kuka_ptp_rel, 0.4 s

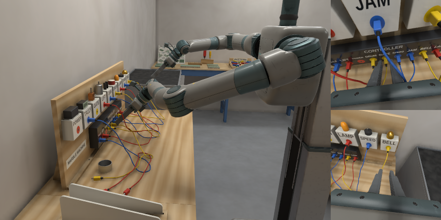R joints 87 84 -93 110 61 -46 38, 649 -546 257, 70 0 -71, 0 -100 0, 24. L joints 66 -4 -84 68 20 -75 78, 780 -139 98, 71 0 -70, 0 -100 0, 24. Torso joints 786. Base. Camera 439 1114 583, 8 -95 -31, -100 -8 1

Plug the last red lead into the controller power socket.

R: PTP_REL {A1 0.04, A2 -0.02, A3 0.02, A4 -0.10, A5 0.15, A6 -0.02, A7 -0.14}
L: PTP_REL {A1 3.34, A2 0.25, A3 2.32, A4 13.21, A5 2.30, A6 -16.89, A7 5.89}
